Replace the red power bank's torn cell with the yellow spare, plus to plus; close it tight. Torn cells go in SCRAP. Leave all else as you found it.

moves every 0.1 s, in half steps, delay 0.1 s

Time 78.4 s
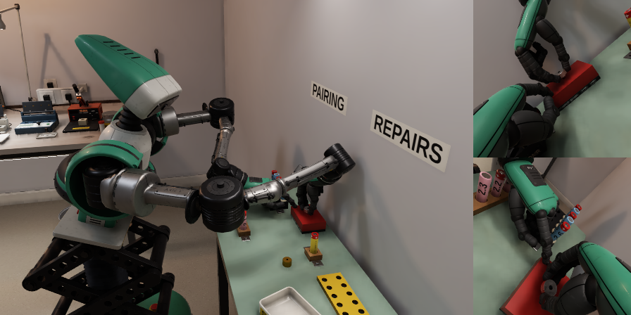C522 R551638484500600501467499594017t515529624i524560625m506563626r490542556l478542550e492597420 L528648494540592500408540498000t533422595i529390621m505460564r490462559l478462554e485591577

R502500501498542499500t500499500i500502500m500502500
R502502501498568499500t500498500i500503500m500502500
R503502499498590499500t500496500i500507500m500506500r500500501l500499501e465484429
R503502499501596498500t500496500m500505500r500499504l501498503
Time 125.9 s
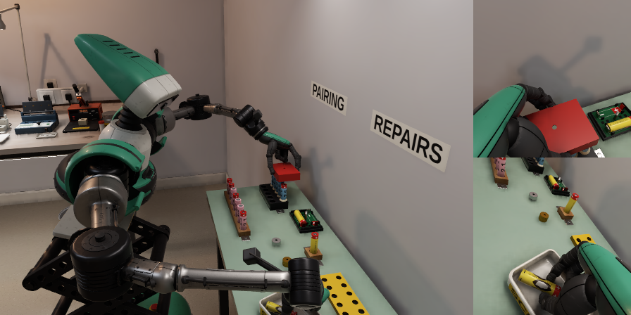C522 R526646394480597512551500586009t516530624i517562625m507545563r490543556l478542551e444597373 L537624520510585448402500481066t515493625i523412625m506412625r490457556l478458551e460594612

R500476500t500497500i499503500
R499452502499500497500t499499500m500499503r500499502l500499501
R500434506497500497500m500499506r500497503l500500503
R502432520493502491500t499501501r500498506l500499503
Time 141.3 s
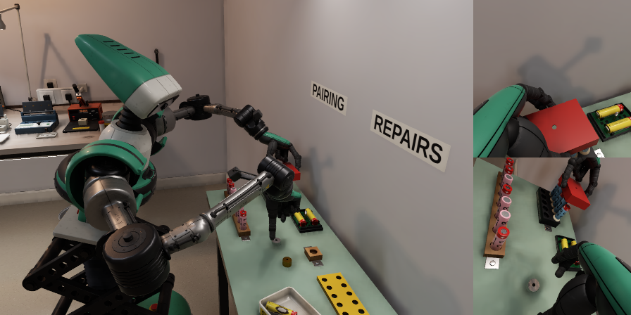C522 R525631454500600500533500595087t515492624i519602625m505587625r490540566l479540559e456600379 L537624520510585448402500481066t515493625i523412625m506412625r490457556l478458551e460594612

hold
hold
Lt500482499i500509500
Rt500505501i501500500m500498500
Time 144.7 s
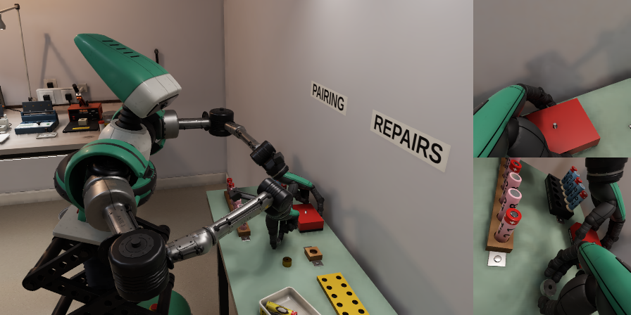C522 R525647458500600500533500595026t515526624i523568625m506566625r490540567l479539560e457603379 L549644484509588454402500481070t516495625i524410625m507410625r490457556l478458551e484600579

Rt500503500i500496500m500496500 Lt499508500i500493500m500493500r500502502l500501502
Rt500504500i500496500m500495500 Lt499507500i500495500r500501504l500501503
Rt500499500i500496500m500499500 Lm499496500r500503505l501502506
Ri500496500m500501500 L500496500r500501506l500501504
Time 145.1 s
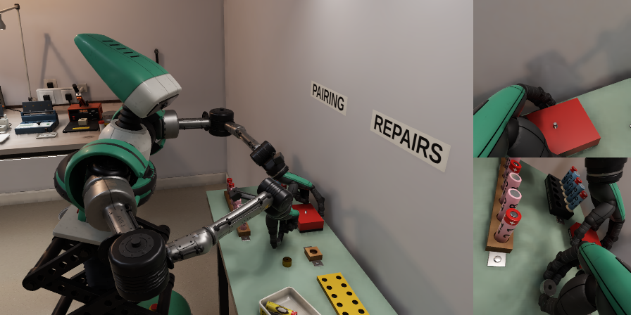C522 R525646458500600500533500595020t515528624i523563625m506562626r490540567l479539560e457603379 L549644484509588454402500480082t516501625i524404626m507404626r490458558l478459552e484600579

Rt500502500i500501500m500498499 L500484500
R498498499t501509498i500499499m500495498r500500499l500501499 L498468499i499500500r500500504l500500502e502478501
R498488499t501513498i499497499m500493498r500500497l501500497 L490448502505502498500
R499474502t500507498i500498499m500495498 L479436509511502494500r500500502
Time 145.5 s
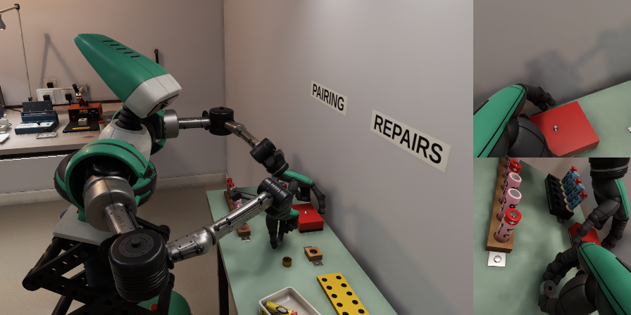C522 R525646458500600500533500595019t515528625i524562625m507562625r490540566l478539560e457603379 L549641484509588454402500481084t515503625i524404625m506403625r490460564l478460556e484598579

R499458502t500508498i500497499m499494498r500500497l501501497 L462442514518502488500l500500501
R497446501t500509498r500500497l501500497 L448458522524504484500r500500501l500500501
R498442499i499497499m499493497r500500497 L452472521523504486500
R500448500r500500497l500500498 L466480514517502490500e494474508
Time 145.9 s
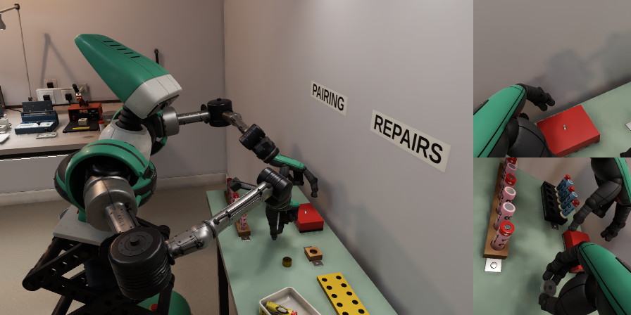C522 R525638458500600500533500595017t516529624i524561625m506562626r490540563l479540556e458602379 L542630488516592465402511483084t515503625i523404625m506403625r490460566l478460558e483591582

R500468500t500510497r500500497l500500498 L484492506510500496500e497482501
R500488500l500500498 L495498502l501501501
Rm500494498r500501497l500501498
hold
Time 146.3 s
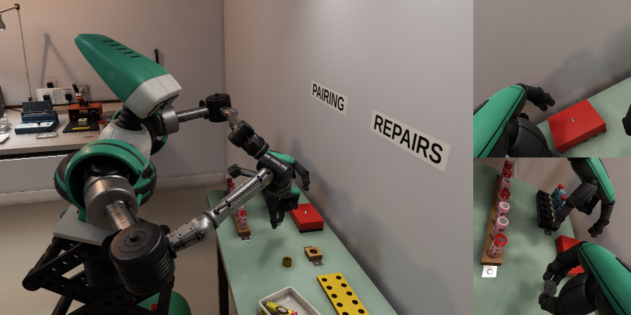C522 R525631458500600500533500595017t516529624i523561625m506562625r490539559l479539553e459600380 L538627490520594473403517485084t515503625i523404625m506403625r490460566l478460559e482587583

Li500499500
Lt517492501i501491498m500497500r500500501
Rm500493497r499501499l500501499 Lt545465495i502475491m500486499r499500517l500501504
Lt557437478i502465482m499467494r496473548l496493529
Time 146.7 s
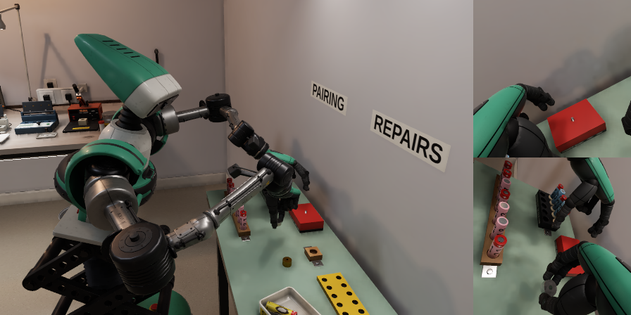C522 R525631458500600500533500595017t516529624i523561625m506562626r490540557l479540552e459600380 L538627490520594473402516485085t519502625i524402625m506403626r490460566l479461559e482587583

Lt538419459i502466478m498451480r492422546l488458544
Rt499509498r500502499 Lt499424455i501479483m498460478r493402517l477425526
Lt483451469m499481487r496424488l482427500
Lt488481487i501496495m500494494l495455483
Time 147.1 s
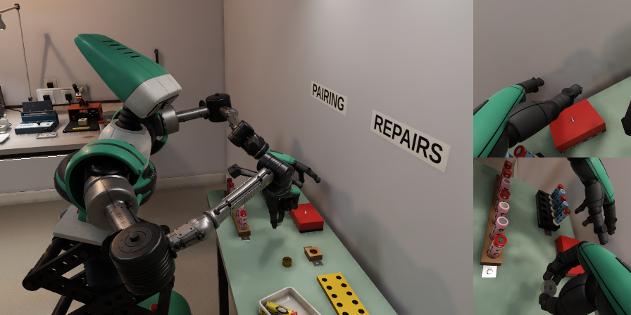C522 R525631458500600500533500595017t516529624i523561625m506562625r490542556l478541551e459600380 L538627490520594473402516485047t576420589i526362604m504355610r483392620l464425605e482587583

Lt495498500i501501501m500507507r500490491l501490493
Lt495508510i502508507m500550522r501522513l502504503
Lt487514516i502522517m501598502r505577512l507543515
Lt478518515i502526518m501599455r507601475l516575492
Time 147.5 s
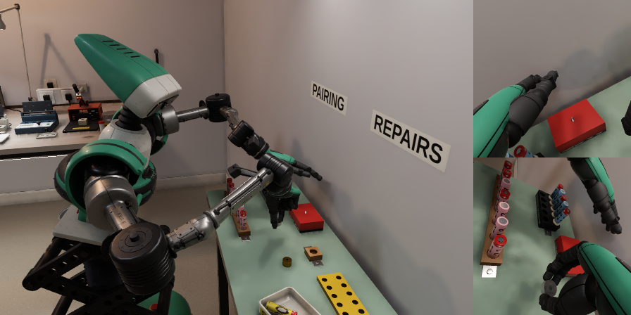C522 R525631458500600500533500595017t515529624i523561625m506562625r490543556l478541551e459600380 L538627490520594473402516485025t560402580i527362603m504363616r483363605l460384592e482587583

Lt477513509m500560441r506575441l517570461
Lt484508502i500510505l517536453
Lt493503499i500505502l506505471
Lt498503501m500499494r500499495l499500489
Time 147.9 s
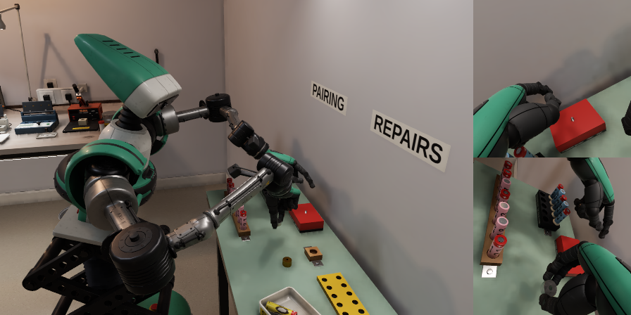C522 R525631458500600500533500595017t515529624i523561625m506562625r490543556l478541551e459600380 L538627490520594473402516485000t535419594i529387620m505461570r490463565l479463566e482587583

R501498503 L499500502500502500500r500499498l499499497
R514496514 L491506505505504498500t500502501l500500497
R526492530 L484514508509506493500
R539490547500498500500 L479522513516510487500
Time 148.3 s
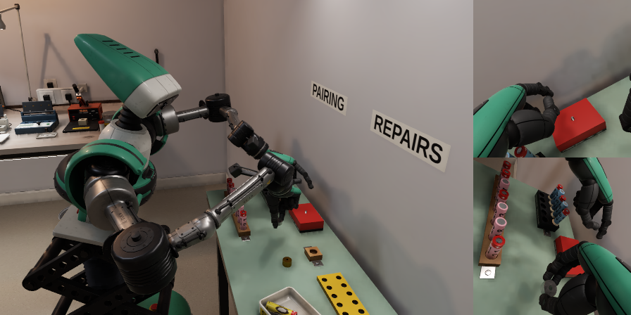C522 R526631459500600500533500595017t515529624i523561625m506562625r490543556l478541551e460600381 L537628490520594474402517487000t533422595i529390621m505460565r490462559l477462555e482587583

R548488557500496500500e561496547 L473528517521512485500
R551492560498486499500 L469528517522514483500
R552496558498476499500t500512497 L469530517522514483500
R546500552500470500500t500513497m499492497 L469534517521512485500e495498511
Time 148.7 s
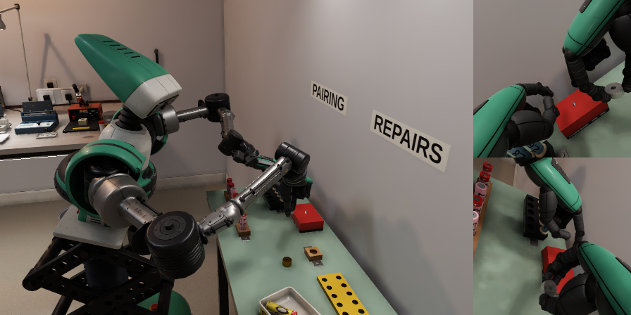C522 R536629470500600500528500596017t515529624i523561625m506562625r490543556l478541551e473600391 L532633494529595485404529499000t533422594i529390621m505460565r490462558l478463554e481588586

R538502544501468498500t500514496i500496499m499491496 L472540516521512487500e497500507
R534504538501468498500 L483544510514508493500e500510500
R530506536500468500500 L494544504e503518497
R524506530500474500500 L500540500500500500500
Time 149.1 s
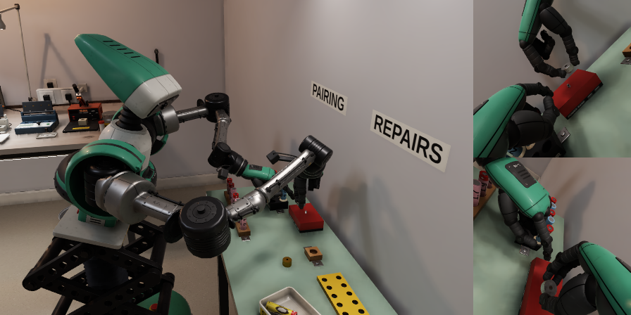C522 R545629481500600500504500600016t515530624i524560625m506562625r490543556l478541551e485601406 L527642498537593495408537511000t533422594i529390621m505460565r490462558l478463554e480589587

R518504520501482498500 L500532500
R509498510501490498500 L498514499
hold
L500506500
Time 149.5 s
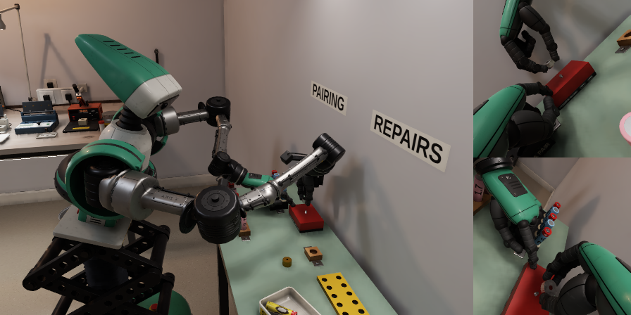C522 R550630486500600500489500599016t515530624i524560625m506562625r490543556l478541551e489600415 L527648498538592495408538511000t533422594i529387620m505460565r490462558l478463554e481592587

Li499504502
hold
Li499505502
R501510498 L500504500i500506502
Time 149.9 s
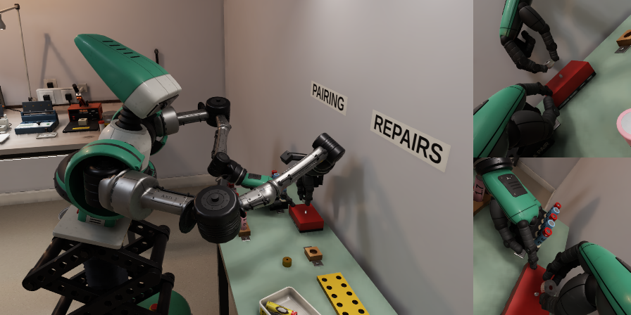C522 R549630485500600500489500599016t515530624i524560625m506562625r490543556l478541551e489600415 L527648498538592495408539511000t533422594i529387620m505460565r490462558l478463554e481592587

R502528496 Li500507503
R500534496
R500524496 Li499507503
R501512498
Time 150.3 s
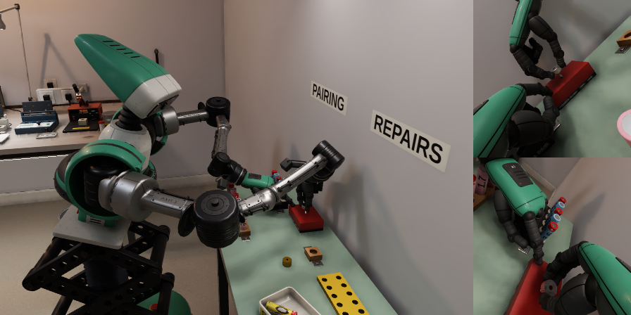C522 R549636485500600500489500599016t515530624i524560625m506562625r490543556l478541551e489603414 L527648498538592495408539511000t533422594i529388621m505460565r490462558l478463554e481592587

R502510501
R502508501500504500500
R500504500500508500500 Li500507502
R500502500500520500500e491496481
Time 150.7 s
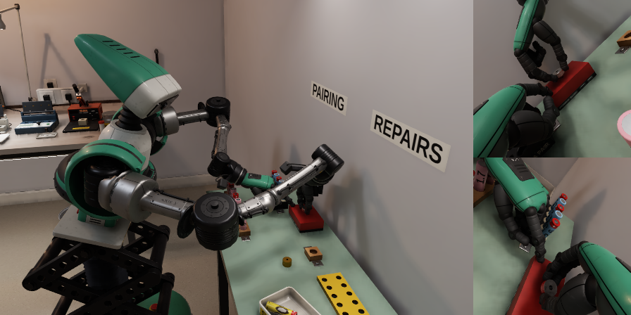C522 R550638485500600500492500600016t515530624i524560625m506562625r490543556l478541551e489604414 L527648498538592495409539511000t533422594i529388621m505460565r490462558l478463554e481592587

R500502500500534500500 Li500508503
R503502499498558499500 Li500508503
R503504499498584499500 Li499509503
R503504497499600497500
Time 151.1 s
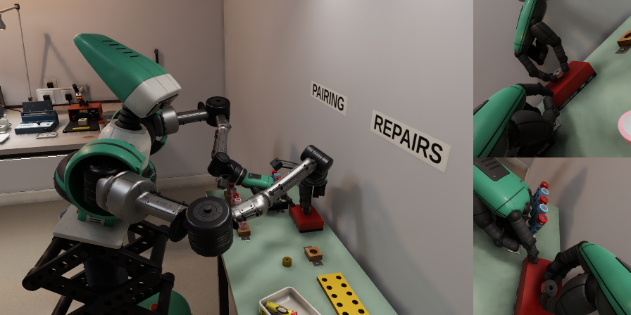C522 R550637485500600499525501597016t514530624i524560625m506562625r490543556l478541551e486603408 L527648498538592495409539511000t533422594i529389621m505460565r490462558l478463554e481592587

R503504497501604498500e482476466
R503504497501604498500
R503502497499606497500 Li499509503
R504502495499608497500
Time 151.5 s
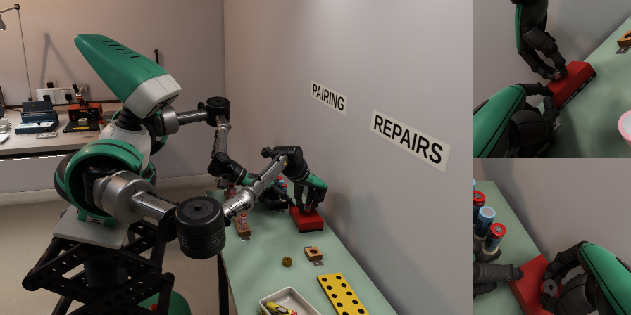C522 R549637485499600500585500553016t515530624i524560625m506562625r490543556l478541551e482599401 L527648498538592495409539511000t533422594i529389621m505460565r490462558l478463554e481592587

R504502495499608497500
R504500495499608497500e535488567 Li499510503
R502500494497608497500
R502498496496606498500e534492590
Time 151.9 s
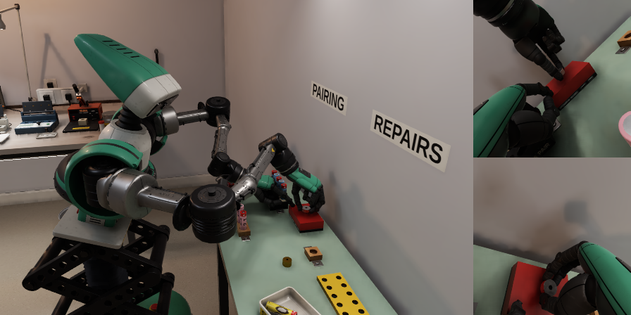C522 R550638485500600501597500476016t515530624i524560625m506562625r490543556l478541551e488597411 L527647498539592495409539511000t533422594i529390621m505460565r490462558l478463554e481592587

R501498498498606499500e529472592
R499498497498586499500e517460574 Li498510503
R499496497498544499500
hold
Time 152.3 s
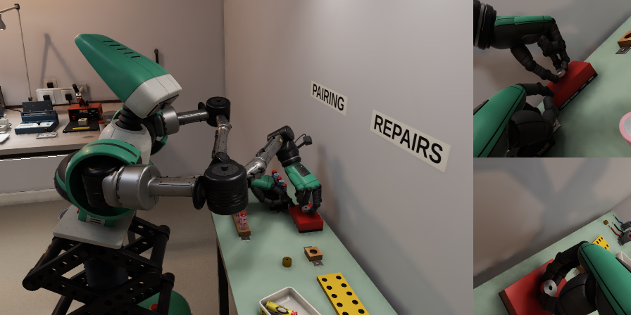C522 R550638485500600500560500420016t515529624i524560625m506561625r490543556l478541551e494592429 L527647498539592495409539511000t533422594i529390621m505460565r490462558l478463554e481592587

R501498498
hold
Rt501511497m500493497
R500498500500494500500t500504499i500499500m500497499e499490493
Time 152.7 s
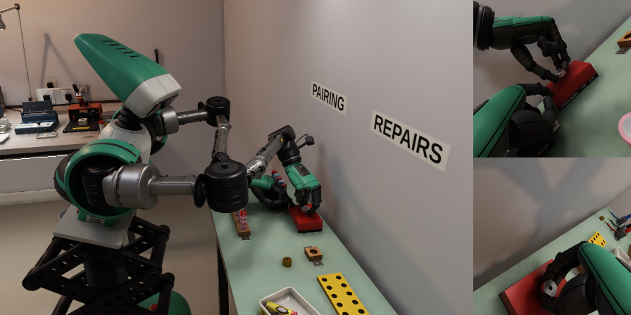C522 R550638485500600500559500419016t514529624i524560625m506562625r490543556l478541551e494592430 L527647498539592495409539511000t533422594i529390621m505460565r490462558l478463554e481592587

R498500499500488500500t500499500i500501500m500501500e495482485
R498500499500474500500t500499500i500501500e493480475
R498500499500458500500t500499500i500502500m500502500
R500502500500434500500t499498500i500503500m500503500
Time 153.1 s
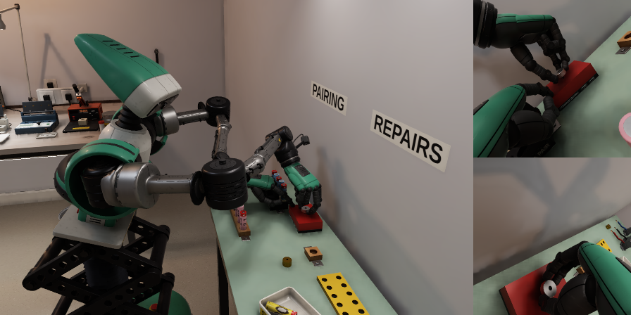C522 R550638485500600500570500429020t515527624i524561625m506563625r490543556l478541551e493588428 L527647498539592495409539511000t533422594i529390621m505460565r490462558l478463554e481592587

R500502500501412503500t499496500i500506500m500506500r500500501l500500501
R500500500501402503500t499496500i500506500r500498504l500500503
R500500500501398503500t500498500r500499503l500499503 Li499510504
R497500501501398503500r500498506l501498505e467512434
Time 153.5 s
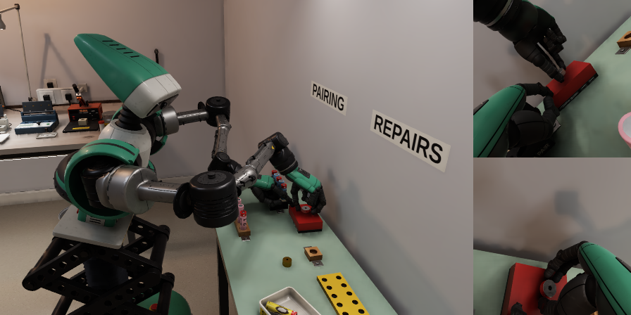C522 R550638485500600500599500486029t514523624i524567625m506568625r490542558l478541553e488589413 L527647498539592495409539511000t533422594i529390621m505460565r490462558l478463554e481592587

R497500501501398503500t501501500r500499505l500499503
R500500500502400501500i500501501m501501500r500500504l500500503 Li499509503
R500500500502402501500r500500502l500500502 Li499509503
R500500500501402503500r500500502e497518497 Li499508503
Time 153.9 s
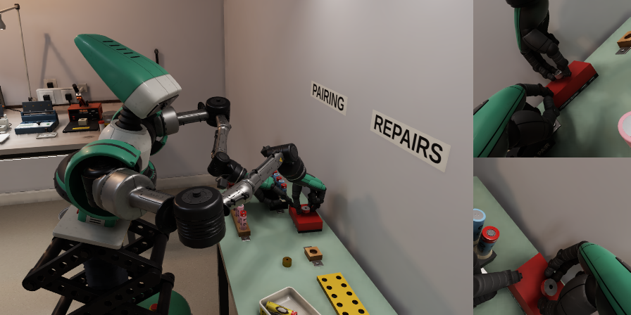C522 R549638485500600499582501558030t515524624i524569625m506569625r490541564l478540557e482593401 L527647498539592495409539511000t533422594i529390622m505460565r490462558l478463554e481592587

R500498500503402503500
R499496502503400503500r500500502l501500501
R500498500503398503500
R503498499502398501500 Li499508502
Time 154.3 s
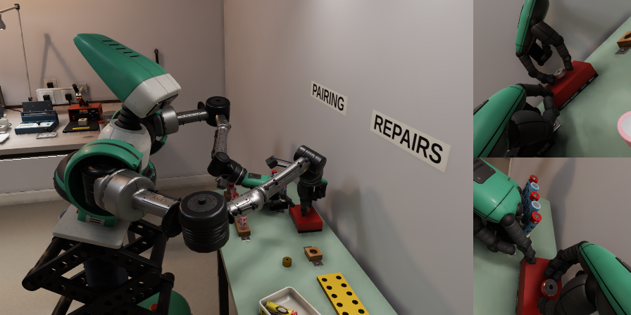C522 R549637484500600499522501598030t515524624i524569626m507570625r490540566l479540558e484597404 L527647498539592495409539511000t533422594i529389622m505460565r490462558l478463554e481592587

R501500498502400501500l500499501e540498586
R498500499502428501500
R500498500500470500500 Li498510502
hold
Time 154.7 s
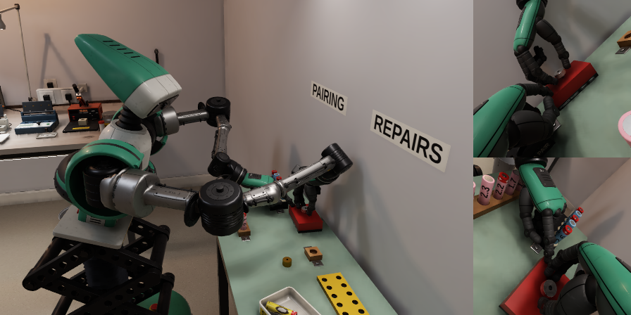C522 R549638484500600501463499593030t515524624i524569626m507570625r490540566l479539560e491599419 L527647498539592495409539511000t533422594i529389621m505460565r490462558l478463554e481592587

hold
R500502500500500500500 Li499511503
Li499511503
Rt500504500i500494500m500496500
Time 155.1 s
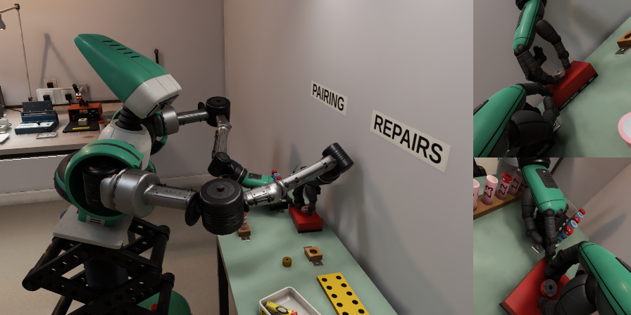C522 R549638484500600501463499593030t515524624i524569626m507570625r490540566l478539560e491598420 L527647498539592495409539511000t533422594i529390621m505460565r490462558l478463554e481592587

Rt500505500i500493500m500495500
Rt500505500i500493500m500495500 Li498512504
R501498503498502499500t500505500i500493500m500495500
R501498503498504499500t500504500i500493500m500495500
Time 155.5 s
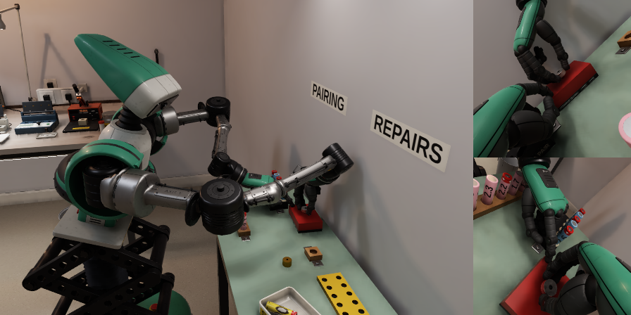C522 R549638484500600500463500593020t515529625i524562626m507565626r490540566l478539560e491598420 L527647498539592495409539511000t533422594i529391621m505460565r490462558l478463554e481592587

R499500502500504500500t500501499i500497499m500499499 Li499510504
R500500500500506500500t500507498i499497498m499497498r500500499l500500499
R500500500500510500500t501513496i498495497m499495497r500500497l501500497
R500500500500522500500t502516496i498494498m499493498 Li499510503
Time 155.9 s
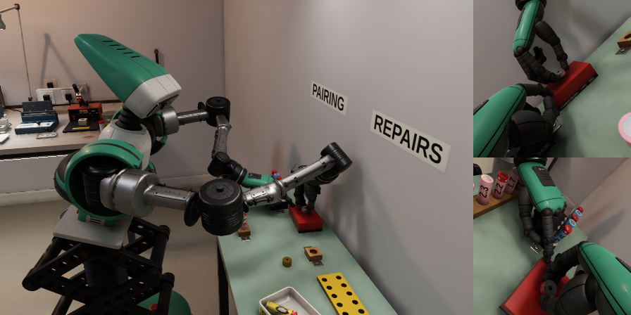C522 R549638484500600500467500594018t515529624i524560625m506564625r490540566l478539559e491598420 L527647498539592495409539511000t533422594i529390622m505460565r490462558l478463554e481592587

R502500501500556500500r500500497l501501497 Li499509503
R502500501499586497500m500494498r500500497l501501497e465494423
R502502501499598497500i499493498r500500497
R502504501501598498500r500500497l500500498 Li499508502
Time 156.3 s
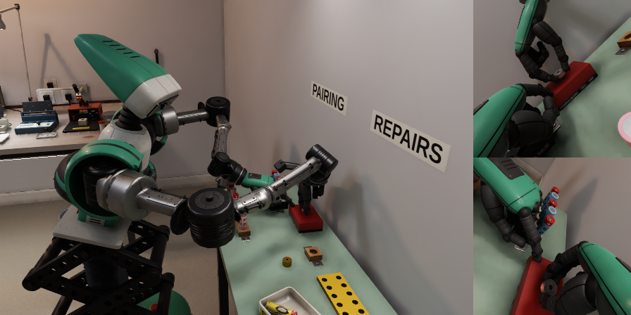C522 R549637484500600499513501599016t515531624i524560626m506563625r490540562l479540555e487598409 L527647498539592495409539511000t533422594i529390622m505460565r490462558l478463554e481592587

R502504501501596498500r500500497l500500498
R502504501501596498500e485470479
R503504499501596498500r500501497l500501498 Li499509503
R503504499501596498500
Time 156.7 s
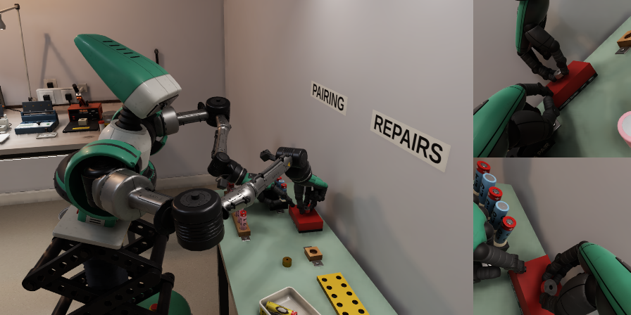C522 R549637485500600500575500566016t515531624i524560626m506563625r490540559l479540553e481593400 L527647498539592495409539511000t533422594i529390621m505460565r490462558l478463554e481592587

R504504500500598500500
R504502500498600499500e529478551 Li498510503
R504502500498600499500r499501499l500501499
R503502499498600499500
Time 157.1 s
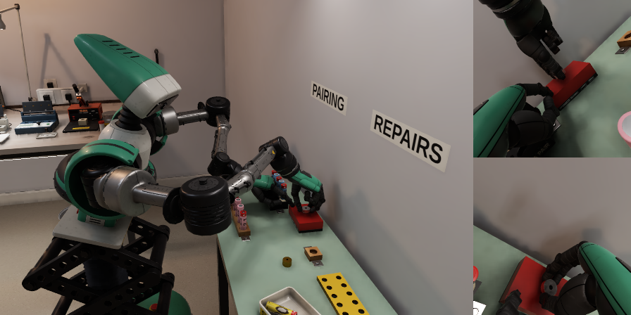C522 R549638485500600501600500500016t515530624i524559626m506563625r490541557l479541552e485589406 L527647498539592495409539511000t533422594i529390621m505460565r490462558l478463554e481592587

R503502499498600499500e534494584
R503502499498600499500
R501502498498600499500e524490592
R501502498497594501500e514470590
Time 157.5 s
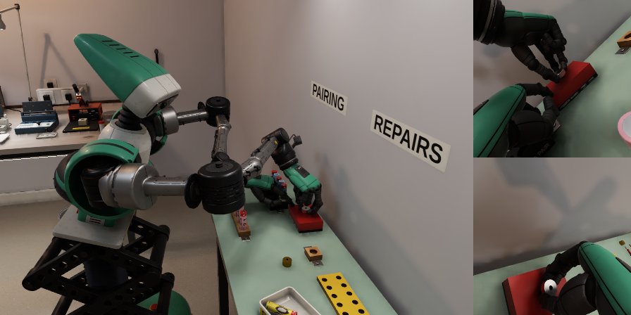C522 R550638485501600502574500432016t515530624i524559626m506563625r490542556l478542551e492588423 L527647498539592495409539511000t533422594i528390621m505460565r490462558l478463554e481592587

R501500498497560501500
Li499510503
hold
hold
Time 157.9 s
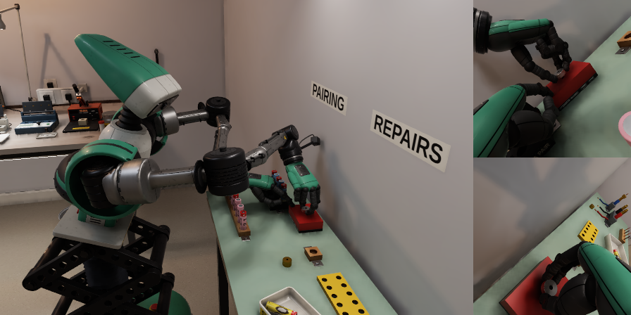C522 R550639485501600500546500411016t514530624i524559626m506563625r490542556l478542551e494584435 L527647498539592495409539511000t533422594i529390621m505460565r490462558l478463554e481592587

R500500500500494500500t502511497i499495498m500495498r500501500e497486497
R500500500500486500500t500504499i500498499m500498499e495478491
R500498500500474500500t500499500i500501500m500501500r500499500e492474482
R500498500499458502500t500499500m500502500r500499500
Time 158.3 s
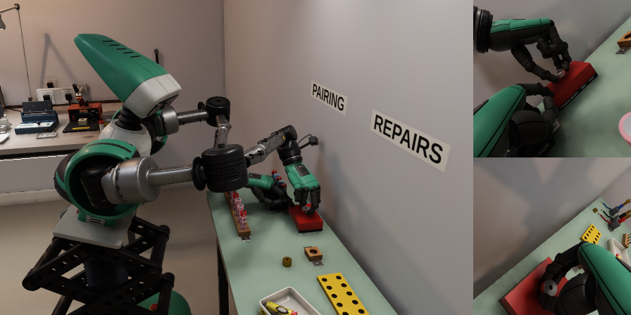C522 R550639485501600500552500415017t515530624i524560625m506564625r490543556l478542551e493582434 L527647498539592495409539511000t533422594i529390621m505460565r490462558l478463554e481592587

R501500498499430502500t499498500i500502500m500502500
R498500499499406502500t499498500i500503500m500503500
R498500499499394502500t499495500i500507500m500505500r500500501l500499501
R501500498501392503500t500495500i500508500m500504500r500499502
